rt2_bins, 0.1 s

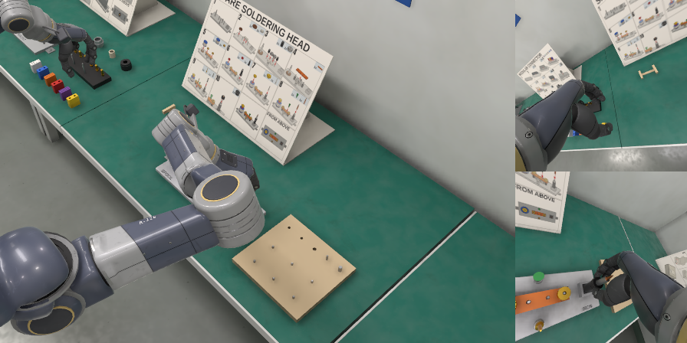R 546 -106 95, 0 0 -100, 78 -63 0, 17, tips 15 30 124, 24 63 126, 6 61 125, -10 43 56, -22 42 51. L 481 399 192, -1 -1 -100, -97 -26 1, 48, tips 15 -15 124, 24 -78 125, 6 -78 125, -10 -40 66, -21 -39 60. Base. Camera 11 -756 1097, 45 49 -74, 73 -68 0

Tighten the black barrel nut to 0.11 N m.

0 128 128 128 129 127 114 250 128 128 128 128 128 128 128 128 128 128 128 128 128 128 128 128 128 128 128 128 128 125 128 128 128 128 128 128 128 128 128 128 128 128 128 128 128 128 128 128
